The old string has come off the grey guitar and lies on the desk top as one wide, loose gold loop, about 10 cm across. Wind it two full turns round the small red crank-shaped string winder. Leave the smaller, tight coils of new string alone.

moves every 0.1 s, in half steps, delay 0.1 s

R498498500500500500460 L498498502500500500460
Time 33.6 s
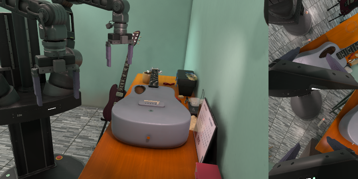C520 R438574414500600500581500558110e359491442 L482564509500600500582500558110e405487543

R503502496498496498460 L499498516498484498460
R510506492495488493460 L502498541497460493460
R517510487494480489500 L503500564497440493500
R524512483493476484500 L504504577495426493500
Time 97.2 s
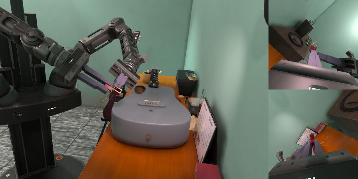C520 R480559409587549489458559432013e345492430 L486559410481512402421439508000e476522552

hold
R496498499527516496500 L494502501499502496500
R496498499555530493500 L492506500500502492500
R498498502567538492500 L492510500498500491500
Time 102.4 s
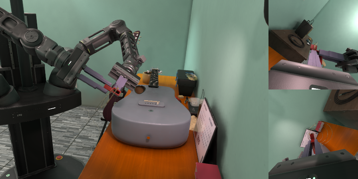C520 R480559409587549489451581468013e345491430 L485562410481512403415449510000e478525552

R496498499588550490500 L488512500
R498498502588550490500 L491512504500500498500
R498498502588550488500 L492512509
R498498502588550488500 L492510511
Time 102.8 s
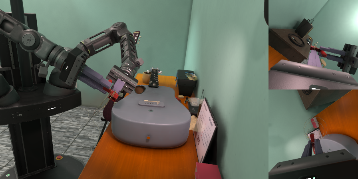C520 R480559409586549489460580545013e345492430 L484565410481512403414450510000e478528554

R498498502588550488500 L492510511498500498500
R498498502582546489500 L494508509
R498498502573540491500 L496504509
R496498501557532491500 L496502509
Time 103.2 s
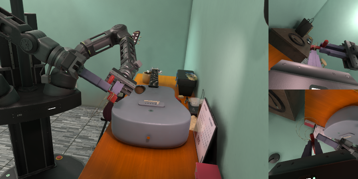C520 R480559409587549489493534594013e345492430 L483568412481512402414451510000e478530556

R496498499540522494500 L498500508500502498500
R498498500521512498500
hold
hold
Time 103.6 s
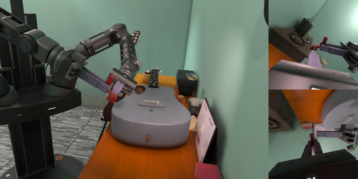C520 R480559409586549489507509599013e345491430 L483568413481512403413451511000e478529556

hold
hold
R498498502504502499500 L500498512
R498498502511504498500 L503498525
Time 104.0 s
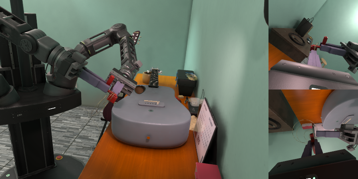C520 R480559409586549489508509599013e345492430 L483568414481512403413451511000e477529557

R496498501511506498500 L505494536
R496498499511508498500 L506492538
R498498502511506498500 L508492539
R498498500509504498500 L509490535
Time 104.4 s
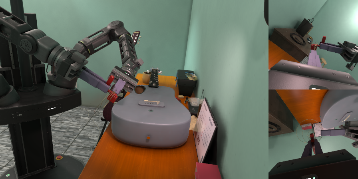C520 R480559409586549489512500599013e345492430 L485567422481512403413451511000e472524561

L506490528
L504492521
L501496513
hold
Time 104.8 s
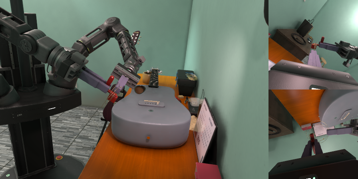C520 R480559409587549490514497599013e345492429 L487566427481512403413451511000e468521563

hold
hold
hold
R496498501
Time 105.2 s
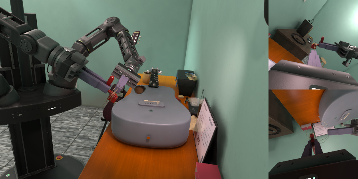C520 R480559409587549490514497599013e345492429 L487566427481512403413451511000e468521563

hold
hold
L499496504
L500496508
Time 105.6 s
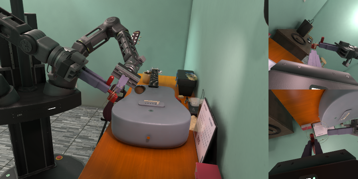C520 R480559409587549490514497599013e345492430 L487566427481512403413451511000e468521563

L500496510
L498496508
L498496508
hold
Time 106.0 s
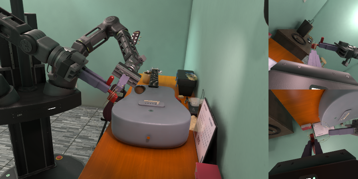C520 R480559409587549490513497599013e345492429 L487565429481512403413451511000e467520564

L499498506
hold
L498498502
hold
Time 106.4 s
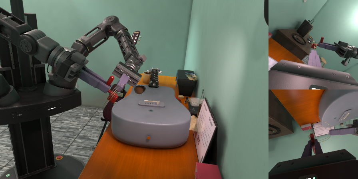C520 R480559409587549490513497599013e345492429 L487565430481512403413451511000e467520564

hold
hold
L499496506
L498496510
L498498510
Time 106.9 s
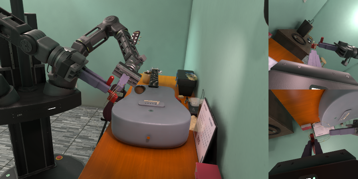C520 R480559409587549490513497599013e345492429 L488565430481512403413451511000e466520564

L498498508
hold
hold
L499498504
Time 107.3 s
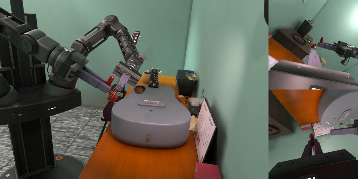C520 R480559410587549490513497599013e345492429 L488565431481512403413451511000e466519564

hold
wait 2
R495498495491498496500 L496496497499500496500
R497498495481492492500 L498496491498500491500
R496500497473488490500 L499496487499500487500
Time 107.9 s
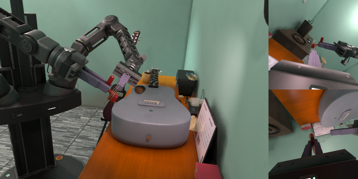C520 R481559409588547489511501599013e344492429 L488565430481512403412453511000e466520564

R496500499468486489500 L499496485497500485500
R496500499468488489500 L497494487497500483500
R498500500468488487500 L500494492497498483500
R498500502468488487500 L497492493497500485500
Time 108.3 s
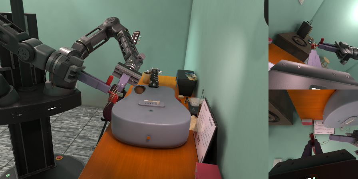C520 R481559409592537489502524597013e345492428 L488564427482513402408464512000e468522564

R498500502468490487500 L499494494499500485500
R498500500470492488500 L499494494499500484500
R498500500470494488500 L499492494497500483500
R498502500472494488500 L497492493497500485500
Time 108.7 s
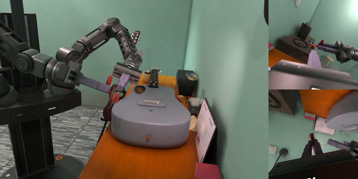C520 R481560409596525488499547588013e348493428 L489563426484514402404475512000e469523564

R498500502472494488500 L499494494497500485500
R498500502474496488500 L499494496497500485500
R500500500474498486500 L499492496497500485500
R498502500476498487500 L499494496499500484500
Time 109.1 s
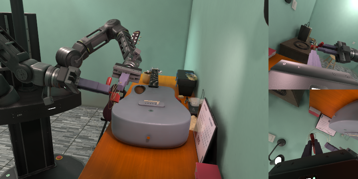C520 R481560409598513488501564577013e352495426 L489562424486513402402487512000e469525565

R498502500478498487500 L497494495499500484500
R498502500481498486500e528514494 L496494497497500485500
R498500500481500486500 L498496498497500485500
R500500500482500486500 L498496498497500485500
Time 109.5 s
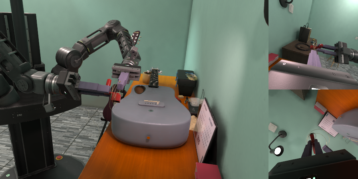C520 R481561409599501488507576565013e358498424 L489561423487514402401499513000e470526565

R500502500484500487500 L498494498497500485500
R498502500487502485500 L498494498497500485500
R498500500487502485500 L498496500499500484500
R500500500487502485500 L498498500499500484500
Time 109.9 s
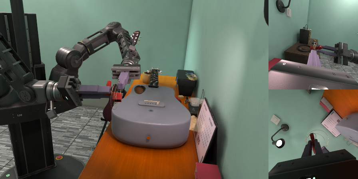C520 R482562409599489488516582555013e364503421 L489561423489513402401511512000e470528566

R500502500487502485500e525530479 L496498497497500485500
R500502500489502485500e519534469 L496496497497500485500
R500502500489502485500e513536468 L496496499499500485500
R498500500490502490500 L496496499498500489500
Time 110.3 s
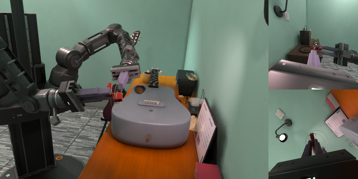C520 R482562409597477488526584547013e368510416 L490560422491514401403523512000e471530567

R498500502495500493500e504520482 L498498500497500493500
L498498502499500496500
R498500500498500500500
hold
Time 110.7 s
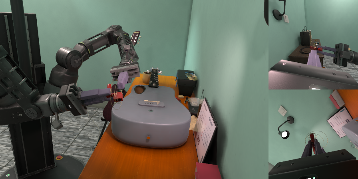C520 R482563409596473488530585544013e369512413 L489560422492513401405527512000e471532568

R498498502500500500500
hold
hold
L498498500500500500516
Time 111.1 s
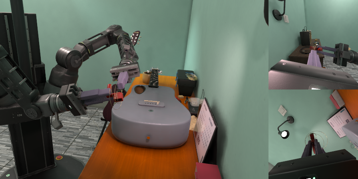C520 R483563409596473488529585544013e369512414 L489560422492513401405527512000e471532568

hold
hold
hold
hold
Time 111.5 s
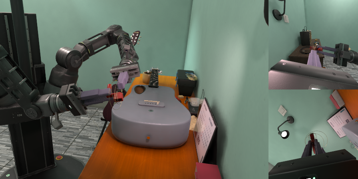C520 R483563409596473488529585544013e369512414 L490560422492513401405527512009e471532567

hold
hold
hold
hold
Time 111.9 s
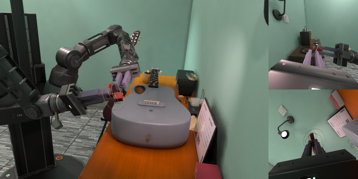C520 R483563409596473488529585544013e369512414 L490560422492513401405527512016e471532567

hold
hold
L497498505
L498496510
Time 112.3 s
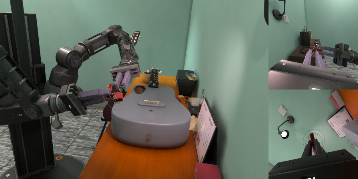C520 R483563409596473488529585544013e369512414 L490560422492513401405527512016e471532568

L499496516
L499496522
L499494533
L500492541
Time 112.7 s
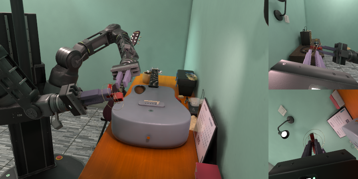C520 R483563409596473488529585544013e369512414 L490560427492513401405527512016e467529571

L501492545
L501492543
L500492537
L500494529
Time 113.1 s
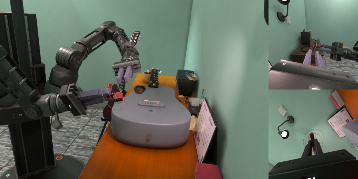C520 R483563409596473488529585544013e369512414 L491558436492513401405527512016e459526576

L499496516
hold
hold
R502500500487504501500e500508492 L498502498508500502500
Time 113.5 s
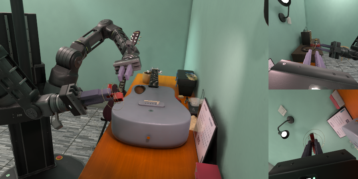C520 R483563409596473488529585544013e369512414 L491558439492513401405527512016e457525577

R506504499473508503500e499516485 L503508496514498501500
R511512498460510506500e500524480 L504510493518498502500
R515516499449514508500e499532473 L506512493522498503500
R515518497442518506500e502536472 L505514495524498501500
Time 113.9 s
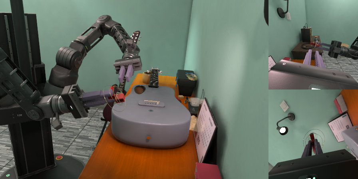C520 R485565408596473488528594520013e368517409 L492560438492524403404524514016e455514570

R513522497437518507500e503540474 L505512495522498501500
R515522495432520510500e500542471 L505512495522496503500
R515524495428520512500e496546471 L505512495522496503500
R512526492424520511500e497548473 L505512495522498501500e476448440
